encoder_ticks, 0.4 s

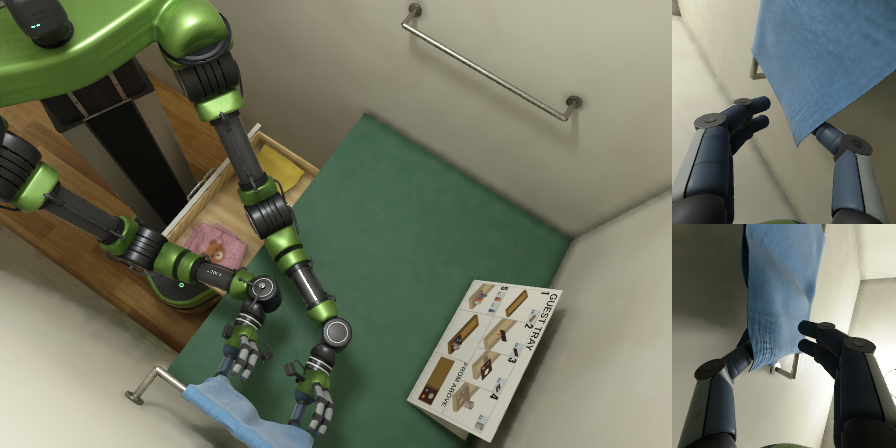R joints -36 26 77 -101 -93 49, 658 -55 1165, 59 -42 70, -7 83 55, 31, tips 0 -25 146, 12 24 146, -12 23 147. L joints -3 40 54 94 -59 -61, 829 19 1155, 58 -49 64, 2 -78 -62, 31, tips 0 24 146, 12 -23 147, -12 -24 147. Torso joints 587. Base. Camera 738 41 2170, -23 25 -94, 55 83 9
1640,2345,2925,896,987,2600,31,0,-25,146,12,24,146,-12,23,147,2009,2506,2667,3113,1378,1352,31,0,24,146,12,-23,147,-12,-24,147,587,0,0,2048

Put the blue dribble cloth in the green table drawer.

1624,2349,2920,892,972,2597,31,0,-24,145,12,24,146,-12,23,147,2019,2493,2695,3106,1369,1369,31,0,24,146,12,-24,147,-12,-25,147,587,0,0,2048
